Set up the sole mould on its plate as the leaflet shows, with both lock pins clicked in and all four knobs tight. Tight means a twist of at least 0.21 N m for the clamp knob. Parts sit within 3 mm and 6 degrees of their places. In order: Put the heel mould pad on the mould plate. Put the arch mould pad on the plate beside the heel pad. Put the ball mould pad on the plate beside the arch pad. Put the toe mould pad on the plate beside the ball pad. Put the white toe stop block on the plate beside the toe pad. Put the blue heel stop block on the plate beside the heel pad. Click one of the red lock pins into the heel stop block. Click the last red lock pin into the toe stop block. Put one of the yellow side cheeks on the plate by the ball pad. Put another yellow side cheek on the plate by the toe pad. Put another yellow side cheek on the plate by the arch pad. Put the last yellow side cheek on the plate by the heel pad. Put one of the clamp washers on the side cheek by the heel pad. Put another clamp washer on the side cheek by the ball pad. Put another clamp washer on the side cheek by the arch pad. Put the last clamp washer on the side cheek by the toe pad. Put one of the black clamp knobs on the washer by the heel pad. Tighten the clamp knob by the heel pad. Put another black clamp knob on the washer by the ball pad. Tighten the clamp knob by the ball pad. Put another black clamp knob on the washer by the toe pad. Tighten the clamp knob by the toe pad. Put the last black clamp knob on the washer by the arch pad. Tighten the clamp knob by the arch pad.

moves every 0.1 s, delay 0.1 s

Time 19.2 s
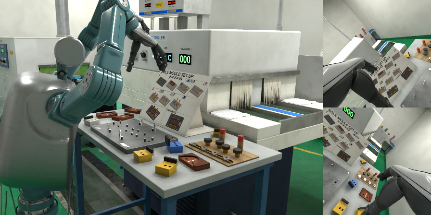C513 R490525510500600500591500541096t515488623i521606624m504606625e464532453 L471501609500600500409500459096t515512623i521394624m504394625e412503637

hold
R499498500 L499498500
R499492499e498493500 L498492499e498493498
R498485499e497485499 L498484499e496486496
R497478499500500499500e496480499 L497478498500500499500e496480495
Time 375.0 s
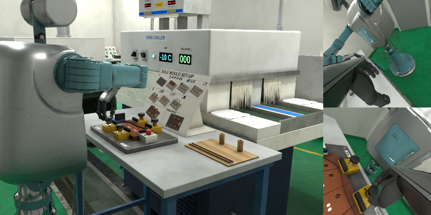C513 R442588581500600501431501427025t515527624i524567626m507566625e485537535 L376572645500600500459500591064t515493624i521413626m504414625e324530617

R501500499500561500500t502519495i498489497m499490497e549505461
R501500500500561500500t503518495
R501500499500559501500e538491462
R501500499500553502500e529481469
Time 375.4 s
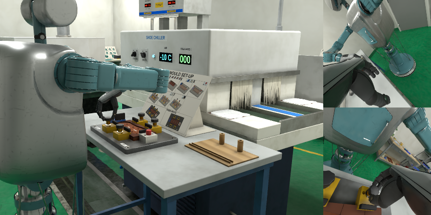C513 R443588581502600500400502506023t514528624i524566625m506565625e504537520 L376572644500600500459500591064t515493624i521413626m504414625e324530617

R501500499500545501500
R500500499500541501500
R500500499500540500500e507491490
R500500498500540500500
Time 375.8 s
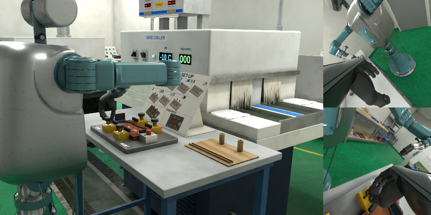C513 R443588580501600499425501566023t514528624i524566625m506565625e509529513 L376572644500600500459500591064t515493624i521413626m504414625e324530617

R500500499500541500500e500506500
R500500499501545500500
R499500499501550500500
R499500499500555500500
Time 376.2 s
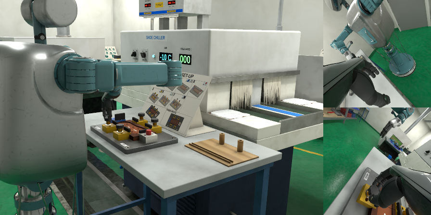C513 R443588580500600499477501597023t514528624i524566625m506565625e507533516 L376572645500600500459500591064t515493624i521413626m504414625e324530617

R499500500500558500500e469510535
R499500500500560499500t502510498i499494499m500495498
R499500500500562499500t500501500i500499500m500499500e455500540
R499500500500551499500t500499500i500501500m500501500e461492532
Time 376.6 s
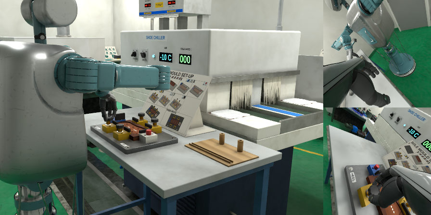C513 R443588580499600499558501581023t515527624i524567626m506565625e492536530 L376572644500600500459500591064t515493624i521413626m504414625e324530617

R499500499500527498500t500499500i500502500m500502500
Rt501499500i500503500m500502500
Rt501498500i500503500m500502500
R500500500t501494500i500506500m500507500
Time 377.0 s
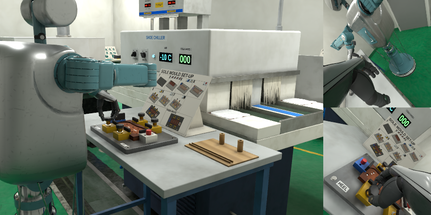C513 R442588580500600499583500557028t514525624i524569626m506568626e487535534 L377572644500600500459500591064t515493624i521413626m504414625e324530617

Ri500504500m500506500
hold
Rm501501500
R500500501501483500500e513482493
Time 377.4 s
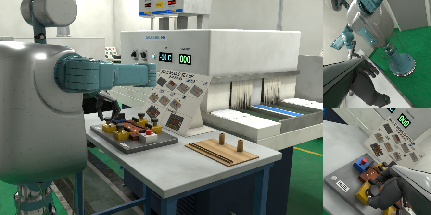C513 R442588580500600499582500557039t515520624i524574626m506574626e487535535 L376572644500600500459500591064t515493624i521413626m504414625e324530617

R501500501500458501500
R501500499500443500500
R501500498500439500500
R500500499500441501500e535490462
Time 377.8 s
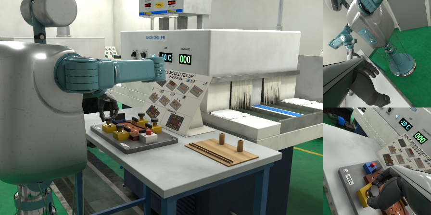C513 R443589580501600499536500593039t515520624i524574626m507574626e501528524 L377572644500600500459500591064t515493624i521413626m504414625e324530617

R500499500500444501500
R500499500500448501500
R501499501501456501500
R501499501501462501500
